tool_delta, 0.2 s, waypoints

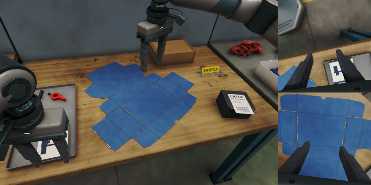R 68 381 566, 0 100 0, -73 0 -68, 73. L -199 442 208, 0 100 0, -98 0 -18, 58. Base. Camera 612, 4 69 73, 100 -5 0

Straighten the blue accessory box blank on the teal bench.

R499462522500500430474 L457458511500499558473 B500500500
